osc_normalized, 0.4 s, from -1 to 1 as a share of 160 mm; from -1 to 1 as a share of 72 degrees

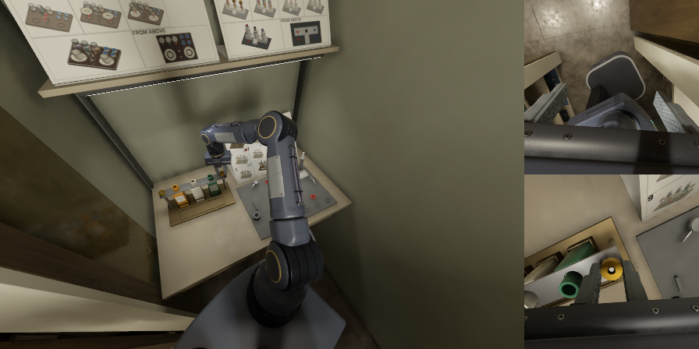R 569 -328 146, 0 1 -100, -66 -75 0, 26. L 169 385 390, 0 0 -100, 82 -57 0, 110. Base. Head -45 48. Camera 27 -56 778, 47 -47 -75, -71 -70 0

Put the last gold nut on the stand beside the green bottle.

[0.008, 0.004, -0.001, -0.006, 0.003, -0.714, 1.00, 0.000, 0.000, 0.000, 0.000, 0.000, 0.000, -1.00, 0.000, 0.000, 0.000, 0.000, 0.000]
